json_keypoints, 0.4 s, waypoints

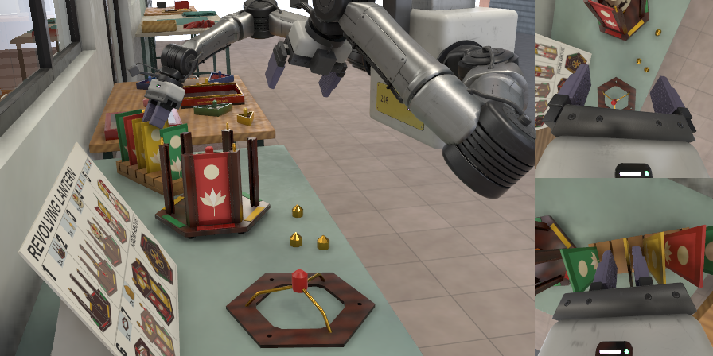R 596 -352 170, 50 21 -84, 39 -92 0, 27. L 402 194 350, 23 -54 -81, -97 -4 -24, 94. Base. Camera 768 1149 548, -28 -90 -35, -95 31 -3
{"right": {"points": [536.2, -378.1, 271.0, 587.3, -330.7, 170.5, 605.6, -373.9, 170.4]}, "left": {"points": [374.8, 258.3, 447.8, 346.7, 191.5, 336.4, 457.2, 195.9, 364.3]}, "base": [0.0, 0.0, 0.000]}

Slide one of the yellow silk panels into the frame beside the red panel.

{"right": {"points": [535.7, -378.2, 267.0, 592.2, -343.2, 166.5, 599.9, -361.6, 166.5]}, "left": {"points": [374.9, 258.3, 447.8, 346.8, 191.5, 336.4, 457.3, 195.9, 364.3]}}
